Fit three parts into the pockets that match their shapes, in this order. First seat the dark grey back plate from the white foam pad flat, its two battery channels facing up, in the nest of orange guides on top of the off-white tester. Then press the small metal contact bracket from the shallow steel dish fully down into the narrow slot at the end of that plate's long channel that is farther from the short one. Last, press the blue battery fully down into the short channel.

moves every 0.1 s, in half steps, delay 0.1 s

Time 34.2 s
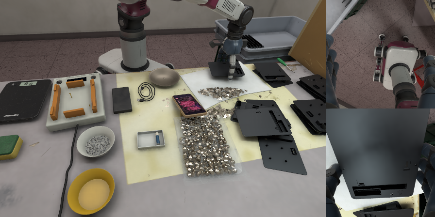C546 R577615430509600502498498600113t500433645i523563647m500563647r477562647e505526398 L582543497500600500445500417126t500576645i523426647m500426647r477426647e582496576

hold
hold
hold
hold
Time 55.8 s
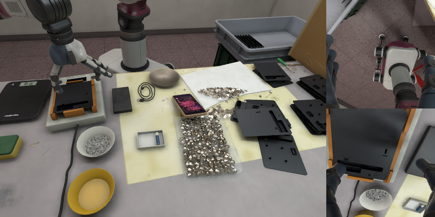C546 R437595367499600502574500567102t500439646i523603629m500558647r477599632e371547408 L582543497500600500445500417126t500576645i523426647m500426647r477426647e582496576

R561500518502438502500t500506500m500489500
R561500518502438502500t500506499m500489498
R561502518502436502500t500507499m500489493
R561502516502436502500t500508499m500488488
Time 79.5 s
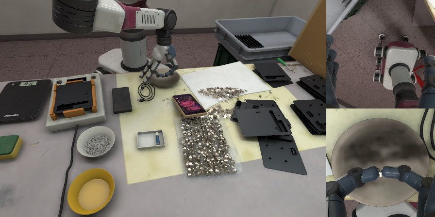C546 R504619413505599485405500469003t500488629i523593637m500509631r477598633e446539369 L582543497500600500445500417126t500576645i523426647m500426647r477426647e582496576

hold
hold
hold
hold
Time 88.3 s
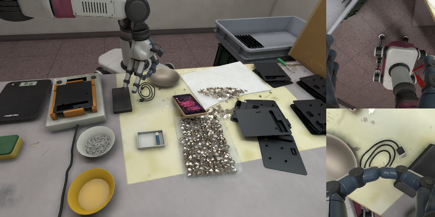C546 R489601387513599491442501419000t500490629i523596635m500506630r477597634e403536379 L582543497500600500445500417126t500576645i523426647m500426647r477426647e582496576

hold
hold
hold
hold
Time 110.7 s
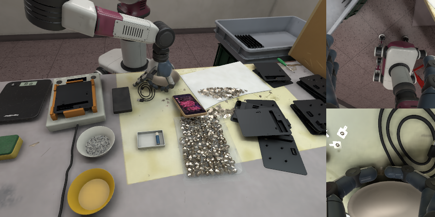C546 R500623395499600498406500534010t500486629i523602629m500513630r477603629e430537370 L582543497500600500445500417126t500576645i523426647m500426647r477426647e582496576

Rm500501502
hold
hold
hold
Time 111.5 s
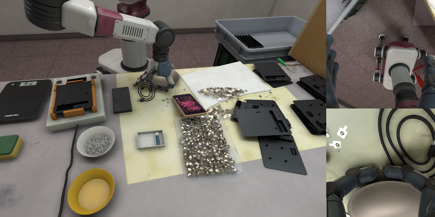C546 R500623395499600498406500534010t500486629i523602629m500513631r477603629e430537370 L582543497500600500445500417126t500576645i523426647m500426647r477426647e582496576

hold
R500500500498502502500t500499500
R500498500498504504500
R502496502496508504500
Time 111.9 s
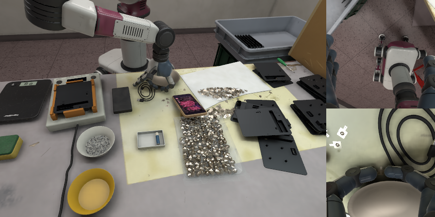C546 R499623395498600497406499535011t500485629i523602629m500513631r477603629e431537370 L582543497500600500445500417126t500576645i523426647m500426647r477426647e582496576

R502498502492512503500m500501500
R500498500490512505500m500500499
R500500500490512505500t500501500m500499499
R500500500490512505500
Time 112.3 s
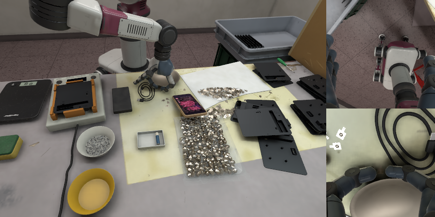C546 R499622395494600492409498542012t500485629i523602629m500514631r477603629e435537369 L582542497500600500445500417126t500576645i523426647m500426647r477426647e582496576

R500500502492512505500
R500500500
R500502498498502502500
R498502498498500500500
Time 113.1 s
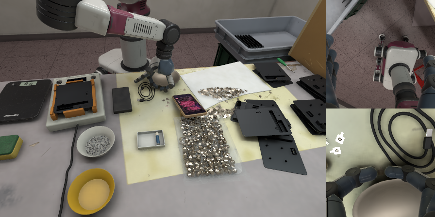C546 R499623395491599487412498548010t500486629i523602629m500514631r477603629e438536369 L582542497500600500445500417126t500576645i523426647m500426647r477426647e582496576

hold
hold
hold
hold
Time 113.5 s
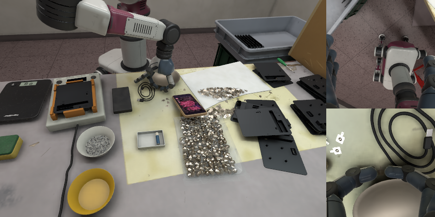C546 R499623395491599487412498548010t500486629i523602629m500514631r477603629e438536369 L582542497500600500445500417126t500576645i523426647m500426647r477426647e582496576

hold
hold
hold
hold
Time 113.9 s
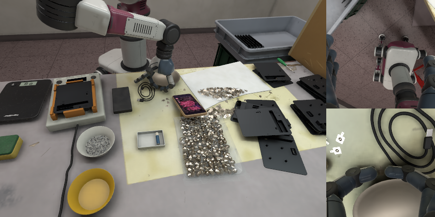C546 R499623395491599487412498548010t500486629i523602629m500514631r477603629e438536369 L582543497500600500445500417126t500576645i523426647m500426647r477426647e582496576

hold
hold
hold
hold
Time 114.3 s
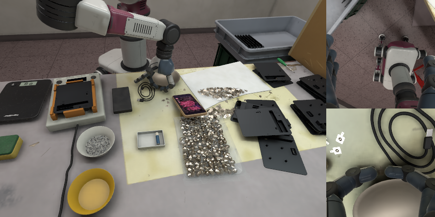C546 R499623395491599487412498548010t500486629i523602629m500514631r477603629e438536369 L582543497500600500445500417126t500576645i523426647m500426647r477426647e582496576

hold
hold
hold
hold
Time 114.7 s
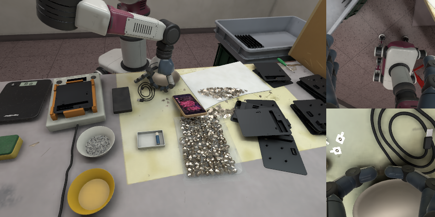C546 R499623395491599487412498548010t500486629i523602629m500514631r477603629e438536369 L582543497500600500445500417126t500576645i523426647m500426647r477426647e582496576

hold
hold
hold
hold
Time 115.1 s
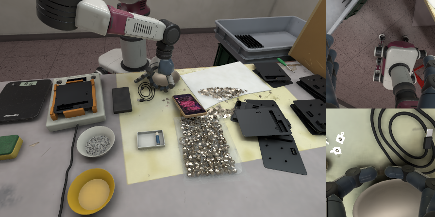C546 R499623395491599487412498548010t500486629i523602629m500514631r477603629e438536369 L582543497500600500445500417126t500576645i523426647m500426647r477426647e582496576

hold
hold
hold
hold
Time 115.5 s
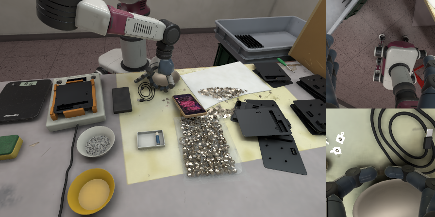C546 R499623395491599487412498548010t500486629i523602629m500514631r477603629e438536369 L582543497500600500445500417126t500576645i523426647m500426647r477426647e582496576

hold
hold
hold
hold
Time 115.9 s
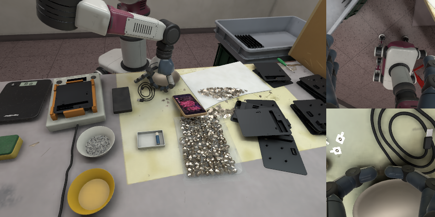C546 R499623395491599487412498548010t500486629i523602629m500514631r477603629e438536369 L582543497500600500445500417126t500576645i523426647m500426647r477426647e582496576

hold
hold
hold
hold
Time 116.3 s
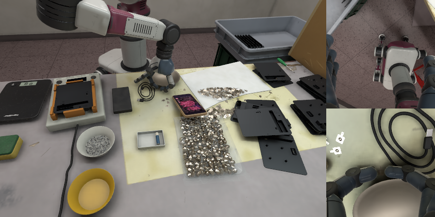C546 R499623395491599487412498548010t500486629i523602629m500514631r477603629e438536369 L582543497500600500445500417126t500576645i523426647m500426647r477426647e582496576

hold
hold
hold
hold
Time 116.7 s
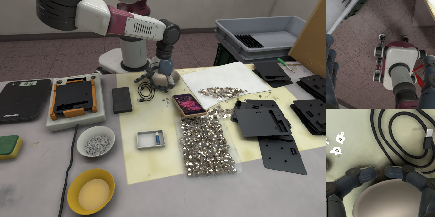C546 R499623395491599487412498548010t500486629i523602629m500514631r477603629e438536369 L582543497500600500445500417126t500576645i523426647m500426647r477426647e582496576

hold
hold
R500502500
R500504500500502500500
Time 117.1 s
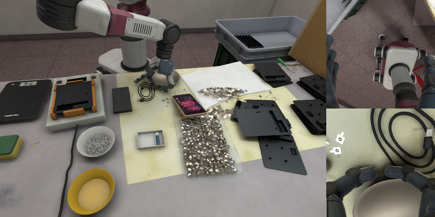C546 R499623395491599487412498548010t500486629i523602629m500514631r477603629e438537369 L582543497500600500445500417126t500576645i523426647m500426647r477426647e582496576

hold
hold
Rt500499500
hold
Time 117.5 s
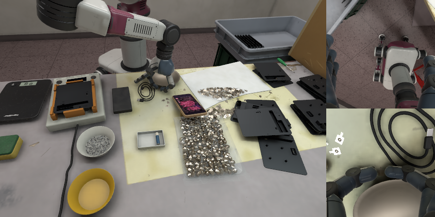C546 R499623395491599487413498549010t500486629i523602629m500514631r477603629e438537369 L582543497500600500445500417126t500576645i523426647m500426647r477426647e582496576

hold
hold
hold
hold
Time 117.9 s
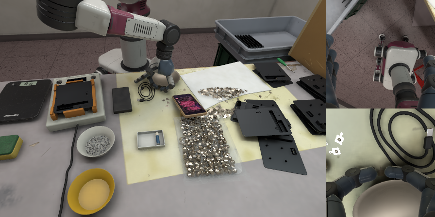C546 R499623395491599487413498549010t500485628i523602629m500513631r477603629e438537369 L582543497500600500445500417126t500576645i523426647m500426647r477426647e582496576

Rm500499500
hold
Rt500499501
hold
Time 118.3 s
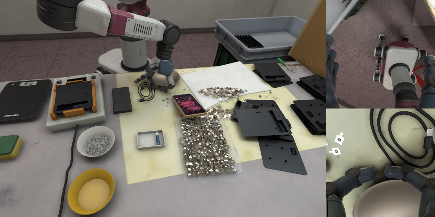C546 R499623395491599487413498549010t500485628i523602629m500513630r477603629e438537369 L582543497500600500445500417126t500576645i523426647m500426647r477426647e582496576

hold
hold
Rm500501500
hold
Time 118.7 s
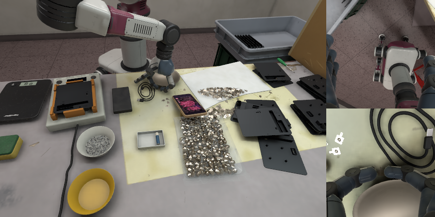C546 R499623395491599487413498549010t500485629i523602629m500513630r477603629e438537369 L582543497500600500445500417126t500576645i523426647m500426647r477426647e582496576

hold
hold
hold
hold
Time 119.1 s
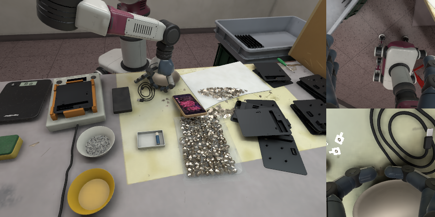C546 R499623395491599487413498549010t500485629i523602629m500513631r477603629e438537369 L582543497500600500445500417126t500576645i523426647m500426647r477426647e582496576

hold
Rt500499502
hold
hold
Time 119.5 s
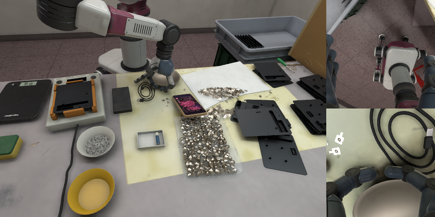C546 R499623395491599487413498549010t500485629i523602629m500513631r477603629e438537369 L582542497500600500445500417126t500576645i523426647m500426647r477426647e582496576

hold
Rt500499501
hold
hold
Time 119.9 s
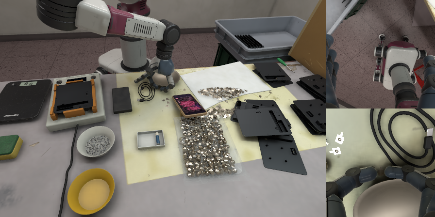C546 R499623395491599487413498549010t500486629i523602629m500513631r477603629e438537369 L582543497500600500445500417126t500576645i523426647m500426647r477426647e582496576

hold
hold
hold
hold
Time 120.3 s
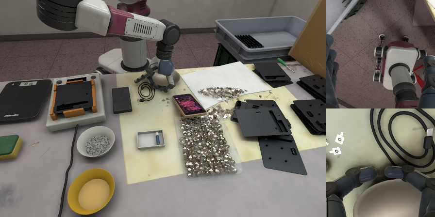C546 R499623395491599487413498549010t500486629i523602629m500513631r477603629e438537369 L582543497500600500445500417126t500576645i523426647m500426647r477426647e582496576

hold
hold
Rt500498501
hold
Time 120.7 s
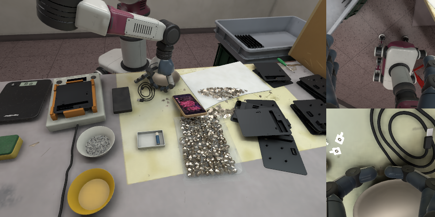C546 R499623395491599487413498549010t500486629i523602629m500513631r477603629e438537369 L582543497500600500445500417126t500576645i523426647m500426647r477426647e582496576

hold
R500502500500500498500
R500502500498500498500
hold
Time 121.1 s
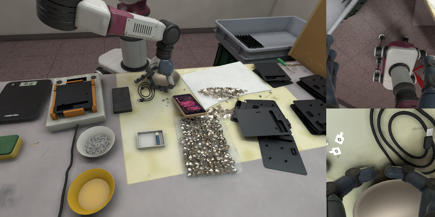C546 R499623395492599487413500549010t500485629i523602629m500513631r477603629e438537369 L582542497500600500445500417126t500576645i523426647m500426647r477426647e582496576

hold
hold
hold
hold
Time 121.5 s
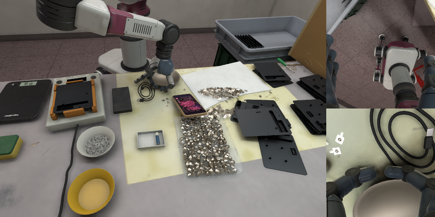C546 R499623395492599486413500549011t500485629i523602629m500513631r477603629e438537369 L582543497500600500445500417126t500576645i523426647m500426647r477426647e582496576

hold
Rr500499501
hold
hold
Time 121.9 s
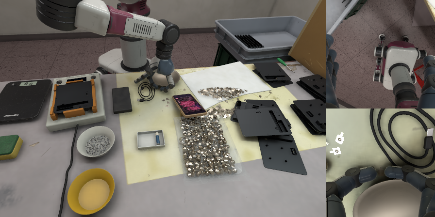C546 R499623395492599486413500549011t500485629i523602629m500513631r477603629e438537369 L582543497500600500445500417126t500576645i523426647m500426647r477426647e582496576

hold
hold
hold
hold
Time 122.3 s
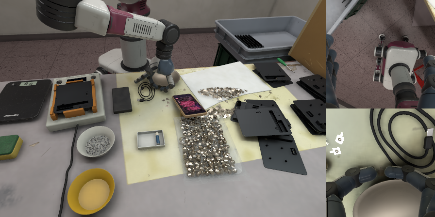C546 R499623395492599486413500549011t500485629i523602629m500513631r477603629e438537369 L582543497500600500445500417126t500576645i523426647m500426647r477426647e582496576

hold
hold
hold
hold
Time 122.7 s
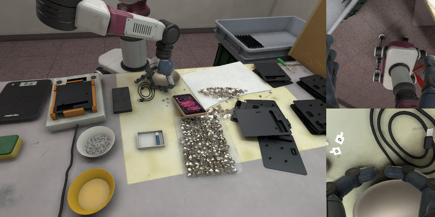C546 R499623395492599486413500549011t500485629i523602629m500513631r477603629e438537369 L582542497500600500445500417126t500576645i523426647m500426647r477426647e582496576

Rt500499500
hold
hold
R500502500t500499501
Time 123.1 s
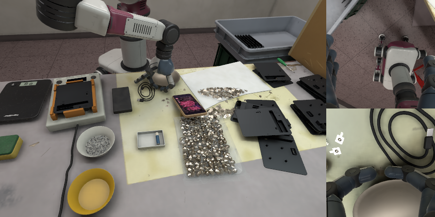C546 R499623395492599486413499549011t500485629i523602629m500513631r477603629e438537369 L582543497500600500445500417126t500576645i523426647m500426647r477426647e582496576

hold
hold
hold
Rr500498501
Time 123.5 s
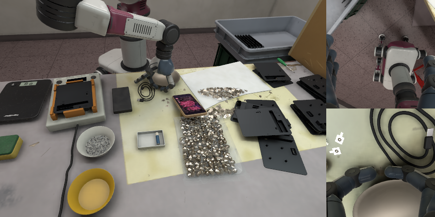C546 R499623395492599486413499549011t500485629i523602629m500513630r477603629e438537369 L582542497500600500445500417126t500576645i523426647m500426647r477426647e582496576

hold
hold
Rr500499501
Rr500501500
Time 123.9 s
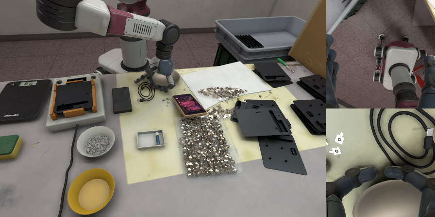C546 R499623395492599486413499549011t500485629i523602629m500513630r477602629e438537369 L582543497500600500445500417126t500576645i523426647m500426647r477426647e582496576

hold
Rr500498502
Rt500500501r500498502
Rr500499500
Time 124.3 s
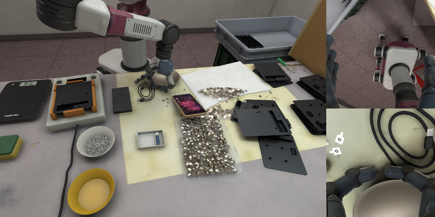C546 R499623395492599486413500549011t500485629i523602629m500513630r477603629e438537369 L582542497500600500445500417126t500576645i523426647m500426647r477426647e582496576

hold
Rr500498502
R500502500500500498500r500497503
R500504500498500496500
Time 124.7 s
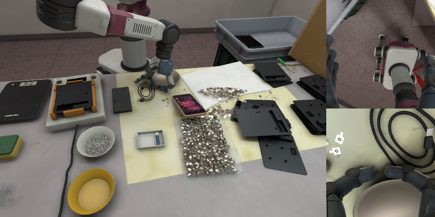C546 R499623395492599487413499549011t500485629i523602629m500513630r477602630e438537369 L582542497500600500445500417126t500576645i523426647m500426647r477426647e582496576

R500504500496500494500r500498501
Rr500498501
hold
Rr500496503
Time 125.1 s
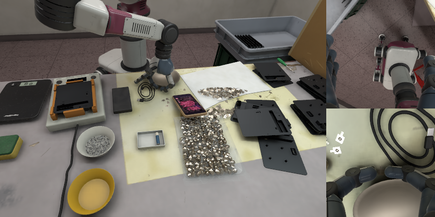C546 R499623395493599486413501549011t500485629i523602629m500513630r477602629e437537369 L582543497500600500445500417126t500576645i523426647m500426647r477426647e582496576

hold
hold
R500504498
Rt500500499r500497502
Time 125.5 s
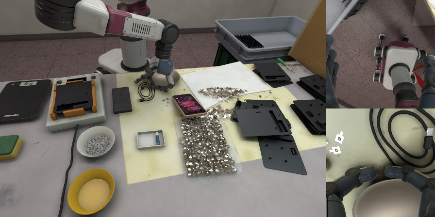C546 R499623395493599487413500549011t500485629i523602629m500513630r477601630e437537369 L582543497500600500445500417126t500576645i523426647m500426647r477426647e582496576

Rr500497501
Rr500497501
Rr500497501
Rr500497500
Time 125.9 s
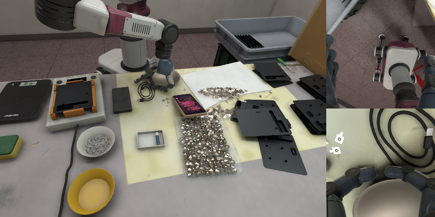C546 R499623395493599487413501549010t500485629i523602629m500513630r477601630e437537369 L582543497500600500445500417126t500576645i523426647m500426647r477426647e582496576

Rr500498499
Rr500502496
Rr500501497
Rr500503495
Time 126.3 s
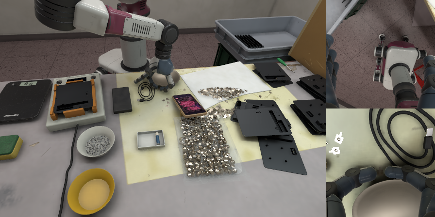C546 R499623395493599486413501549010t500485629i523602629m500513630r477600630e437537369 L582542497500600500445500417126t500576645i523426647m500426647r477426647e582496576

Rr500504495
hold
Rr500506494
hold
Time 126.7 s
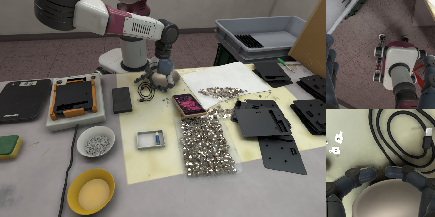C546 R499623395493599487413500549010t500485629i523602629m500513630r477599631e437537369 L582542497500600500445500417126t500576645i523426647m500426647r477426647e582496576

hold
Rr500506495
hold
hold
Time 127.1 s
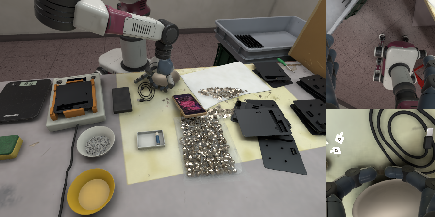C546 R499623395493599486413501549010t500485629i523602629m500513630r477602629e437537369 L582543497500600500445500417126t500576645i523426647m500426647r477426647e582496576

Rr500503498
Rr500501499
hold
Rm500500501r500502498
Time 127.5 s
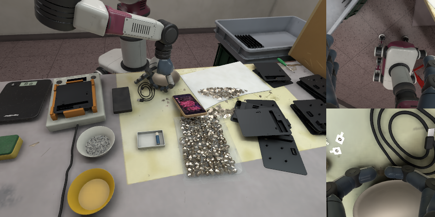C546 R499623395494599486413502549010t500485628i523602629m500513630r477605626e437537369 L582542497500600500445500417126t500576645i523426647m500426647r477426647e582496576

Rr500501500
hold
Rr500497503
R500502500r500499501
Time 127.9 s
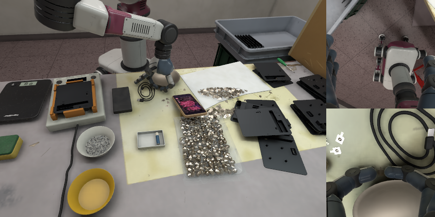C546 R499623395494599485413502549010t500485628i523602629m500513630r477606626e437537369 L582542497500600500445500417126t500576645i523426647m500426647r477426647e582496576

Rr500499501
hold
Rr500499501
hold
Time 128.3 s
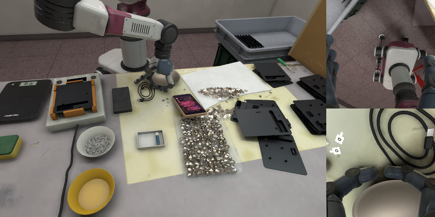C546 R499623395494599486413502549010t500485628i523602629m500513630r477606626e437537369 L582542497500600500445500417126t500576645i523426647m500426647r477426647e582496576

Rr500498501
hold
Rm500501501r500498502
Rr500497502
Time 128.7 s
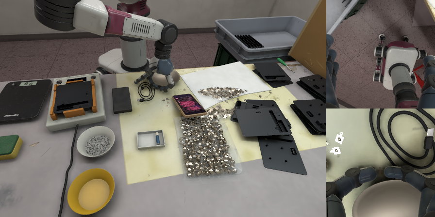C546 R499623395494599486413502549010t500485628i523602629m500513630r477604627e437537369 L582542497500600500445500417126t500576645i523426647m500426647r477426647e582496576

hold
hold
R500502498504500498500r500497503
R502504498506500498500r500497502
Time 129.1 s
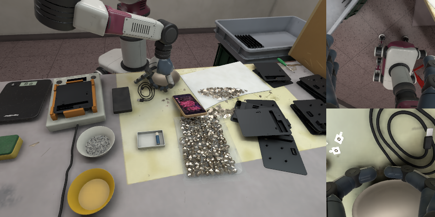C546 R499623395494599487413501549010t500485628i523602629m500513631r477603629e436537369 L582543497500600500445500417126t500576645i523426647m500426647r477426647e582496576

R502504496504500498500m500501501r500498501
R502502498m500501501r500499500
Rr500499500
Rr500499499
